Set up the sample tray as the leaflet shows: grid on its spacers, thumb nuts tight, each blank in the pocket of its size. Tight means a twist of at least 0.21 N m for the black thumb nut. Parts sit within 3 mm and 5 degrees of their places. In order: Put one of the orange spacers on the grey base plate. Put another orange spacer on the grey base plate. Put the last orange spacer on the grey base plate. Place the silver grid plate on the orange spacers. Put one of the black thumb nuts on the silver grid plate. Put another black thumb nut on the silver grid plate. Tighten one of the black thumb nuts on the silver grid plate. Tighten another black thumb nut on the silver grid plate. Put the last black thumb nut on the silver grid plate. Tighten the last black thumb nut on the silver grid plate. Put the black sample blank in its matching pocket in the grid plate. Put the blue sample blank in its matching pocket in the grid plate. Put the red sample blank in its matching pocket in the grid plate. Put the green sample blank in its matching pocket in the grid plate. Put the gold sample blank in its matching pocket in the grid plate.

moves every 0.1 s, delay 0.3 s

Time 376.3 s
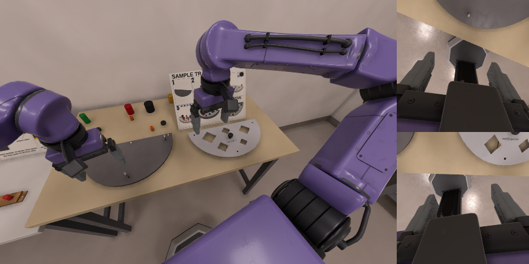C548 R510581325500600500588500547094e591531304 L431595295500600500588500547094e391530222

hold
R500498500 L500498500
R500494500e500494500 L500493500e500494500
R500486500e500486500 L500486500e500486500
R500478500e500478500 L500478500e500478500
R500471500e500473499 L500472500e500473499
R500467500e499470498 L500467499e501471499
R500467500e500470498 L500467500e501471499
R500470499e500471499 L500469500e500471499
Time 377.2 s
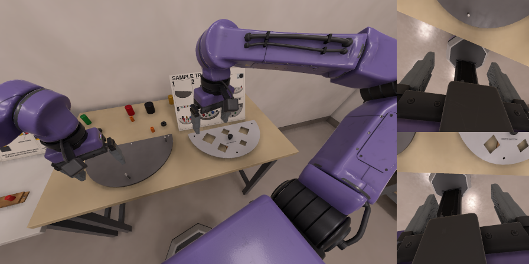C548 R510581325500600500588500547094e591530303 L431594295500600500588500547094e391528222

R500472499e500472500 L500472500e500472500
R500472500e500472500 L500473500e500472500
R500472500e500472500 L500473500e500472500
R500472500e500472500 L500472500e500472500
R500472500e500472500 L500472500e500472500
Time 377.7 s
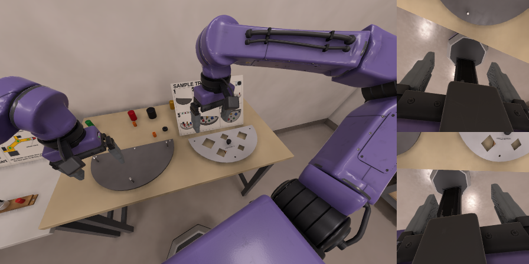C548 R510579325500600500588500547094e591529303 L431593295500600500588500547094e391528221

R500473500e500473501 L500473500e500473500
R500473500e500473500 L500473500e500473500
R500474500e500474501 L500474500e500473500
R500474500e500473500 L500473500e500473500
R500475500e500474501 L500475499e499473500
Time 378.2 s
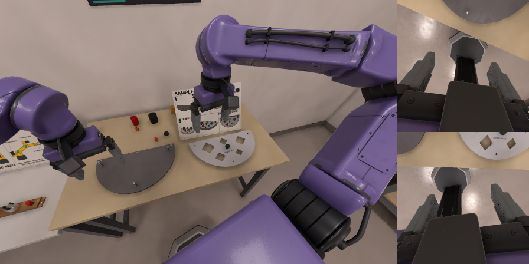C548 R510579325500600500588500547094e591529303 L431593295500600500588500547094e391528222

R500478500e501475502 L500478499e498474501
R500484500e501481502 L500485499e498480501
L500492500
hold
hold
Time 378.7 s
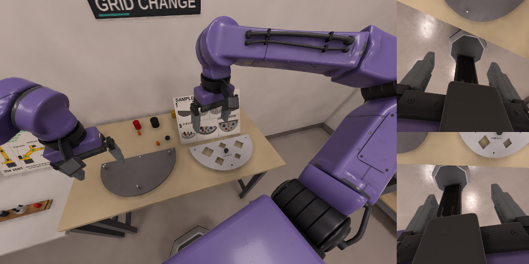C548 R510580325500600500588500547094e591530304 L431594294500600500588500547094e391528222

hold
hold
hold
B501500496
B505500488
R500500500 B509500476
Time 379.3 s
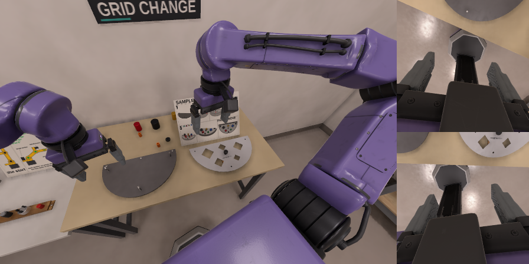C548 R510581325500600500588500547094e591531304 L431595294500600500588500547094e391530222

L500500502 B513500465
R501501502 B517499454
L501500502 B521499444
B524499436
B526498430
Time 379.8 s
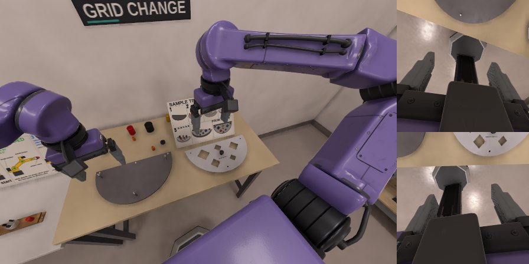C548 R510581325500600500588499547094e591531304 L431595295500600500588500547094e391530222

L501500501 B528498423
R501500501 B530498419
R502500501 B532498417
B533497413
B532497412
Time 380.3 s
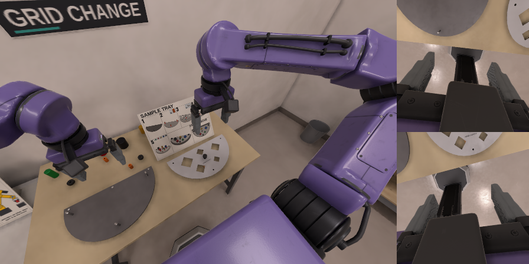C548 R511581325500600500588500547094e590531305 L431595295500600500588500547094e392530218

B531497415
B531497420
B530498423
B527498429
B524498435
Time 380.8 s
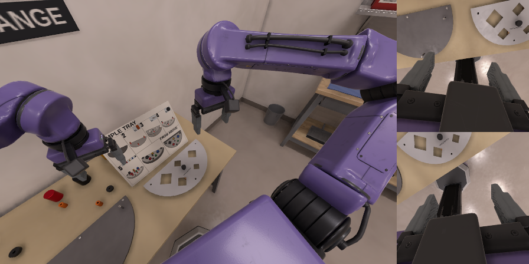C548 R511581325500600500588500547094e592532303 L431595295500600500588500547094e391529222

B521498443
R500499498 B518499453
B514499463
L499499498 B510499472
B506499483
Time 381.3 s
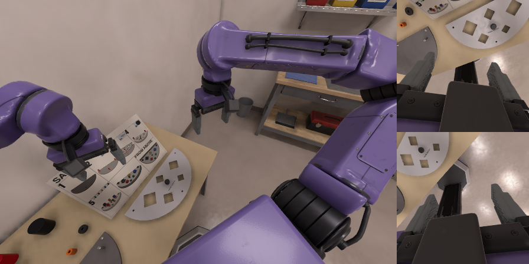C548 R511581325500600500588500547094e591531304 L431595295500600499588500547094e391529219

R499500499 B505499493
B514499497
B528499496
L498501503 B538499496
B535500499
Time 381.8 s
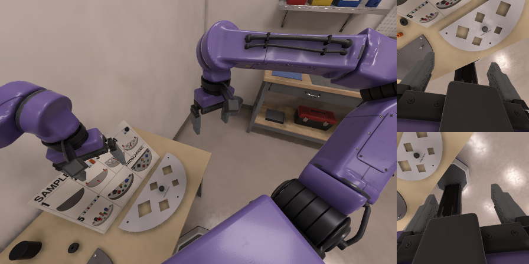C548 R510581325500600500588500547094e591531305 L431594295500600500588500547094e390530223

B522500501
L501499497
hold
B500500497
B502500496
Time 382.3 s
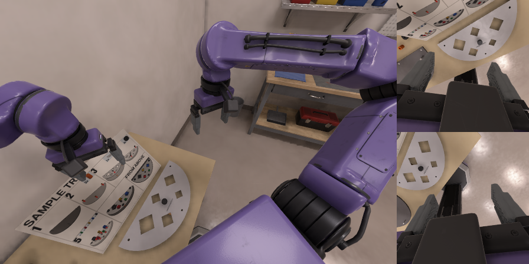C549 R511582324501600499588500547094e593531299 L432595294501600498588500547094e393529217

B504500496
B506500498
B507500499
B507500499
R502497494 B507500499
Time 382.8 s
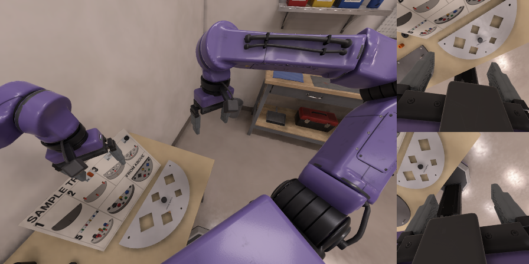C548 R510581325500600500588500547094e591531303 L431595294500600500588500547094e391529221

B508500499
B509500499
B510500499
B510500499
B511500499
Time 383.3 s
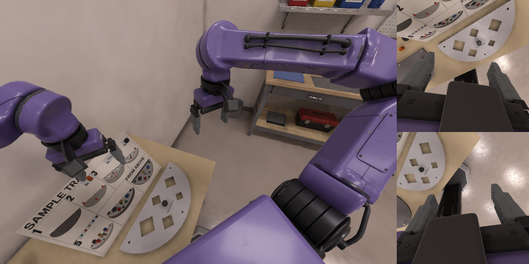C548 R510581325500600501588500547094e591531305 L431594295500600500588500547094e390530223

B511500499
B511500498
B511500498
B512500498
B512500498
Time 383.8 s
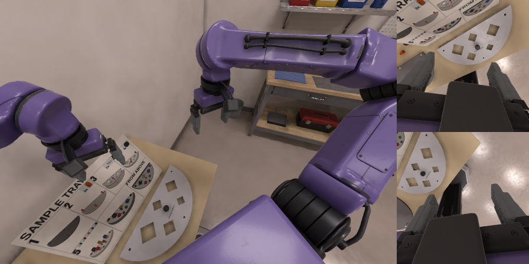C548 R510581325500600500588500547094e591531303 L431594295500600500588500547094e391530222

B512500498
B512500498
B511500498
B511500499
B510500499
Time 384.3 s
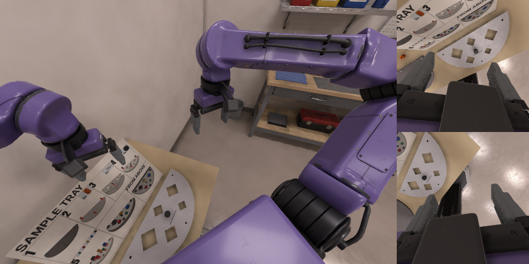C548 R510581325500600500588500547094e591531304 L431595295500600500588500547094e391530222

B510500498
B509500498
B509500498
B508500499
B508500499
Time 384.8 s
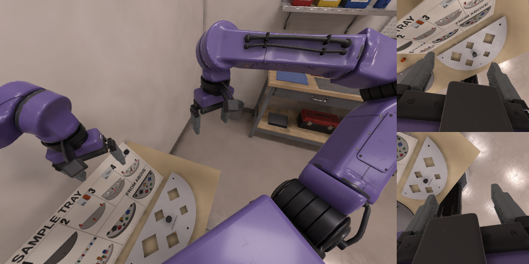C548 R510581325500600500588500547094e591531303 L431595295500600500588500547094e391530222

B507500499
B506500499
B504500499
B503500499
B503500499
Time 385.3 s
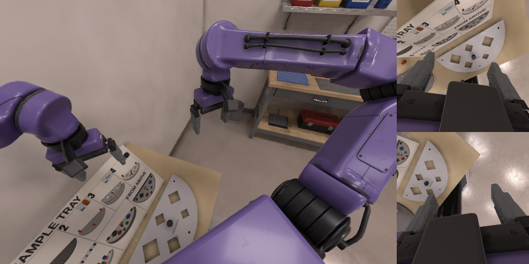C548 R510581325500600500588500547094e591531303 L431595294500600500588500547094e391530222

hold
hold
hold
hold
hold
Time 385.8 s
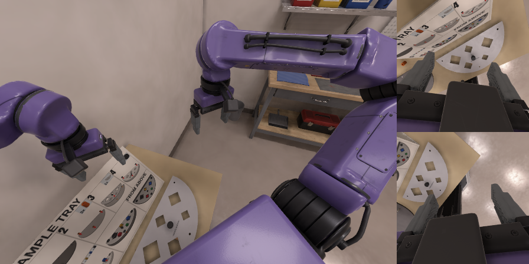C548 R510581325500600500588500547094e591531303 L431595294500600500588500547094e391530222

hold
hold
hold
hold
hold
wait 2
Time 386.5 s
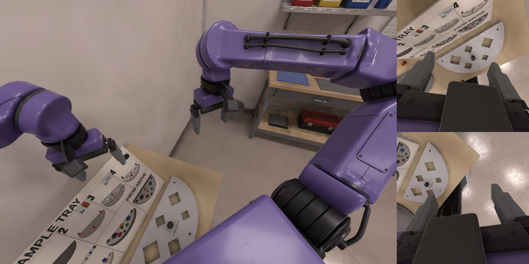C548 R510581325500600500588500547094e591531304 L431595295500600500588500547094e391530222

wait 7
R501500501 L499500500500499500500
R506503505500502500500e506509504 L492503503500492500500
R514507511500503500464e512519509 L485505506500483500460
R524513520500505500500e520533513 L486505506500473500460
R533517529500505500500e525545515 L491503504500466500467
R540521536500505500500e527554514 L497501502500462500500
R546523540500505500500e527559511 L498501502500461500500
R548524541500506500500e525556505 L485505506500464500500
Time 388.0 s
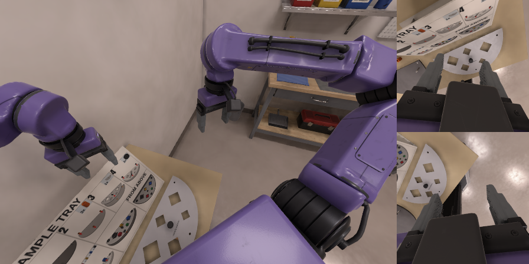C548 R515584329500600500590500544058e597540307 L428596296500600500578500563046e390530222

R549525542500506499500e522549499 L468511512500469500500
R548525542500506499500 L451517519500472500500
R548525543500506499500 L442520522500474500500
R548525543501506499500 L438522524500474500500
R549525542501505499500 L438522524500474501500
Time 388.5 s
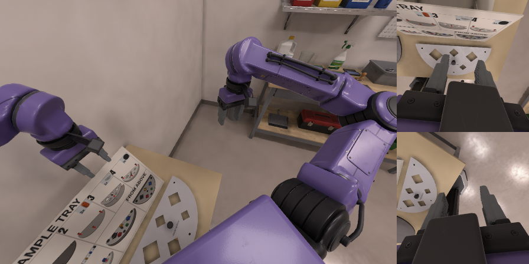C548 R533593345499600500593501537058e606561309 L421598299500600500538500593046e389531222

R547523539501505499500 L439523524500474501500
R542521536500505499500 L440526523501474501500
R534517530500505500500 L443533522501475501500
R525512523501505500500 L448540519501476501500
R515507514501504499500 L460547515500483501500
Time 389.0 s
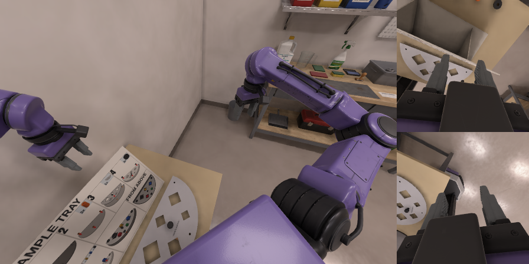C548 R552603361500600500595500530058e611571306 L397607308501600499501501600046e386537227

L472551510
L481552507
L486550506501499500500
L489542505
L492533504
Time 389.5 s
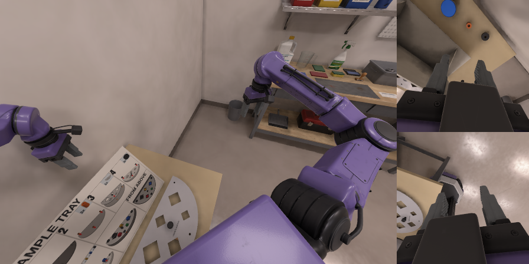C548 R561607369500600500597500524058e611573305 L380624315500600499476501597046e384547235

L495520502
hold
hold
hold
L500500500
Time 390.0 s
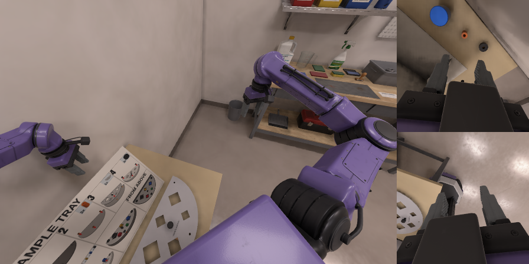C548 R561607369501600500597499524058e611573305 L376638317501600500475500597046e382554238

hold
L500505500
L500514500
L500527500
L500539501
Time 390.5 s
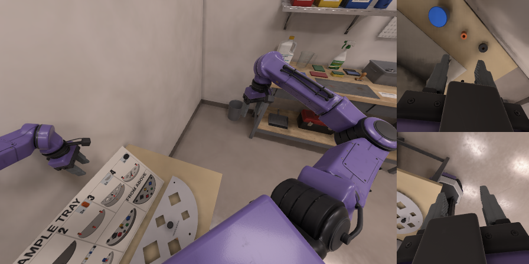C548 R561607369501600500597499524058e611573305 L376639317500600500475500597046e382554238

L500548501
L500553501
L500554501
L500554501
L500548501e505525515
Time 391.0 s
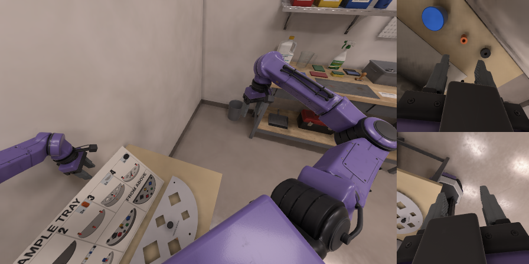C548 R561607369501600500597499524058e611573305 L376654317501600500475501597046e382562242

L500540500e504522511
L500528500e504514508
Le501509502
L500506500
hold
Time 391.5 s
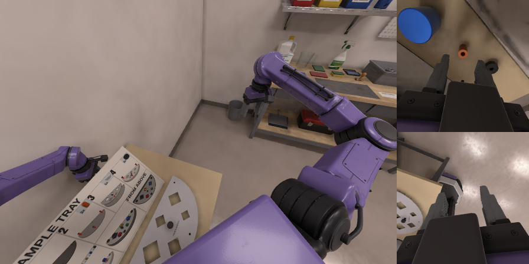C548 R561607369500600500597499524058e611573305 L376671317501600500475501597046e383571247

hold
hold
L499508500
L499516500
L500523500
L500523500
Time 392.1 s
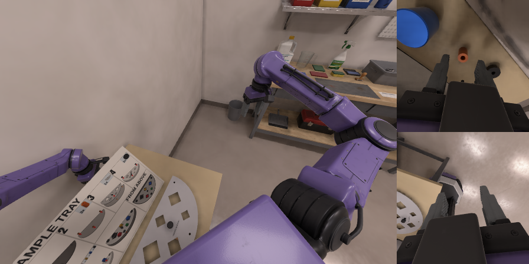C548 R561606369501600500597499524058e611573305 L376674317500600500475500597046e383573247

L500519500
L500514500
L500509500
hold
hold
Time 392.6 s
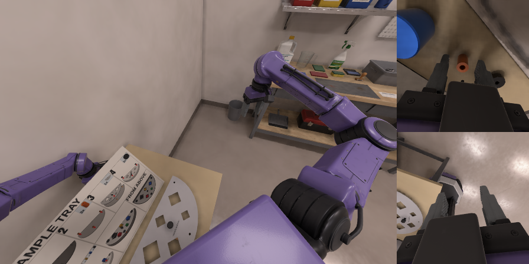C548 R561606369501600500597499524058e611573305 L376682317500600500475500597046e385579249

L500501500
L500500500500500500460
L500500500500500500460
L500500500500500500460
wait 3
L500500500500500500482
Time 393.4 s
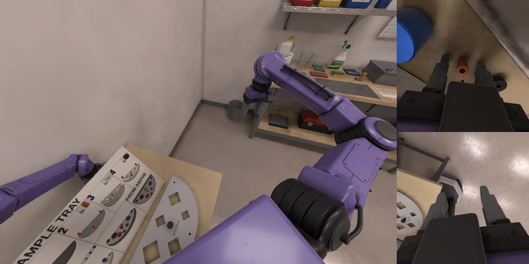C548 R561606369501600500597499524058e611573305 L376684317500600500475500597046e385580250

hold
L500498500
L500490499
L500480499
L500466500
L500455500
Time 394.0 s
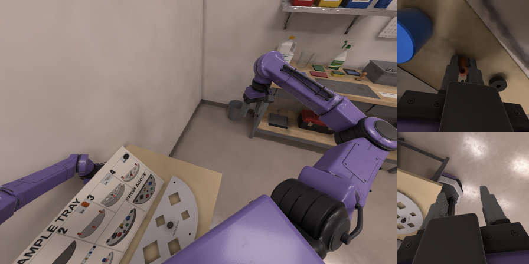C548 R561606369501600500597499524058e611573305 L376683317500600500475500597018e385579250

L500448500
L500445499
L500445499
L501444499
L501444499
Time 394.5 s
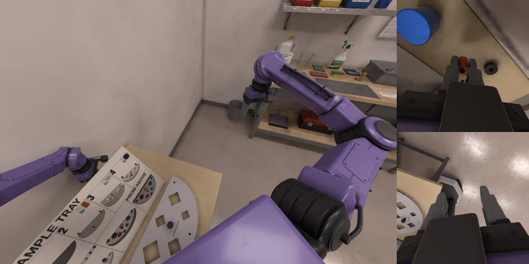C548 R561606369501600500597499524058e611573305 L376668317500600500475500597018e383571246

L502444498
L505445495e503468486
L509446492
L513447489
L516448487
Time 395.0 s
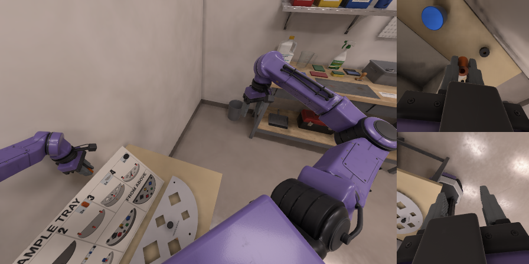C548 R561606369501600500597499524058e611573305 L376644317500600500475500597018e382556239

L517449485
L518449484
L520449483
L520450483
L517457485
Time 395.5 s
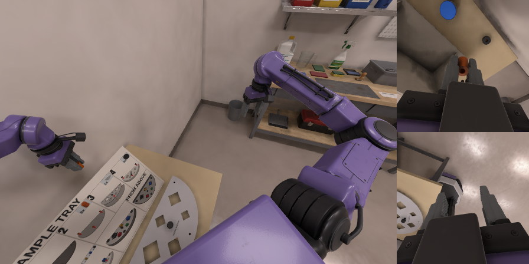C548 R561606369501600500597499524058e611573305 L382623312500600501475499597018e383545231

L513466488
L508480493
hold
hold
hold
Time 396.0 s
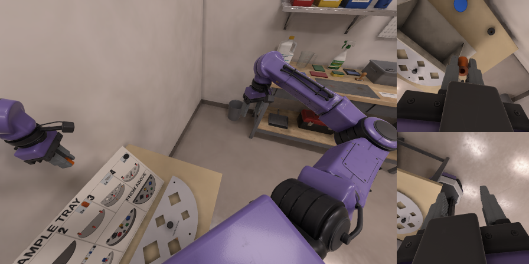C548 R561606369500600500597500524058e611573305 L388606306500600500475500597018e385537223

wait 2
B500500502
B500500508
B500500519
B500500530
R498500500 L498500498 B500500540
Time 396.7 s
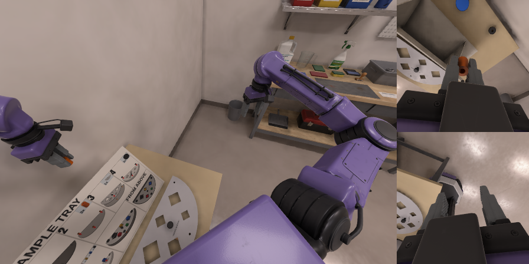C548 R561606369500600500597500524058e611573306 L389605306500600500475500597018e385537223

B500500548
R498500500 B500500557
B500500565
B500500572
L499500499 B500500577
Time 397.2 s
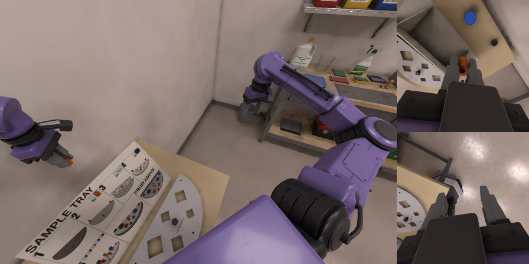C548 R561607369500600500597500524058e609572308 L389606306500600500475500597018e385537220

R498499499 B500500581
B500500585
B500500588
B500500589
B500500588
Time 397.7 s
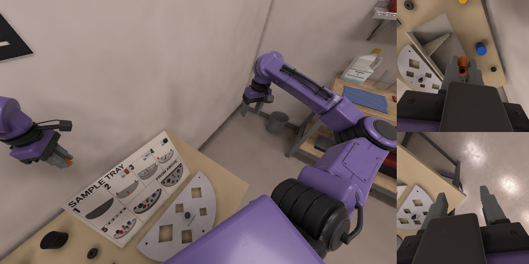C548 R560607369500600500597500524058e608572309 L388606305500600500475500597018e385537219

B500500586
B500500584
B500500580
B500500575
R501500500 B500500569
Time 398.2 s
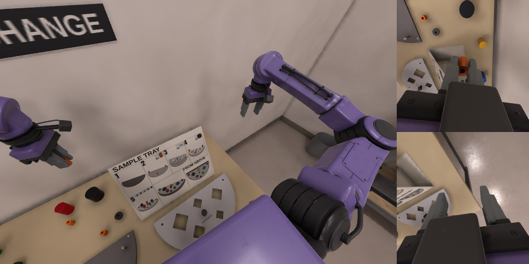C548 R560607369501600500597499524058e608572309 L389606305500600500475500597018e385537219

B500500562
B500500554
B500500544
R502500500 L501499501 B500500535
B500500525
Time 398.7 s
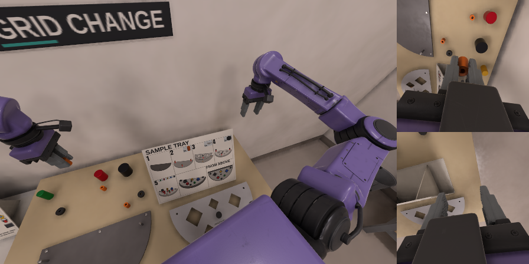C548 R560606369501600500597499524058e611572306 L389606305501600500475500597018e385537223

R502500499 L502499501 B500500515
R502500499 L502500501
hold
hold
hold
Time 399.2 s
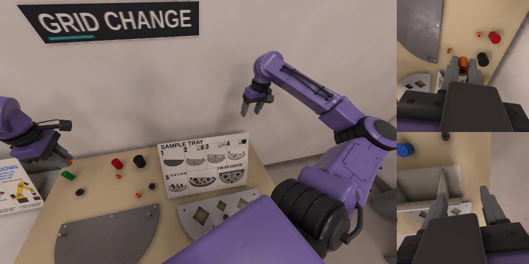C548 R561606369501600500597499524058e611572305 L389605306500600500475500597018e385537223

hold
hold
L506506497
L514514493
L526525488
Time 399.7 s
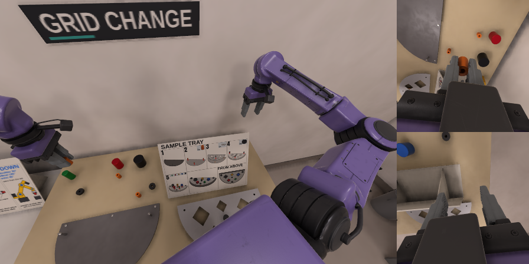C548 R561607369501600500597499524058e611573305 L389605306500600500475500597018e385537223

L534533484500499500500
L542540480
L546544478
L548546477
L549547477
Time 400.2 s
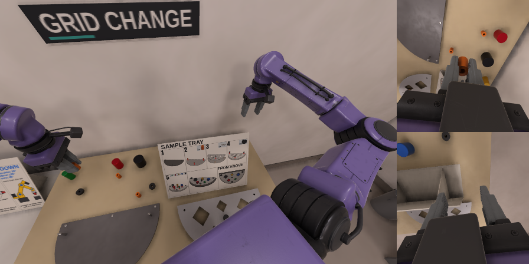C548 R561607369500600500597500524058e611573305 L397614302500600500475500597018e383539222

L549547477500499500500
L549548477
L549548477
L549548477
L549547477501499499500
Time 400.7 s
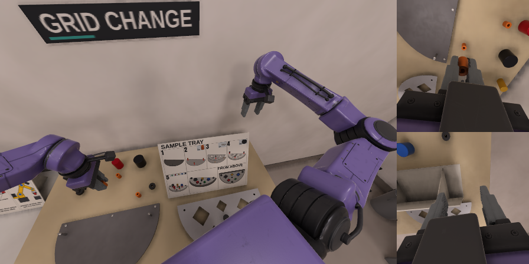C548 R561607369501600500597499524058e611573305 L416632293499600500474500596018e382543226

L549547477
L545546478
L539544481
L528539487500500499500
L517532492
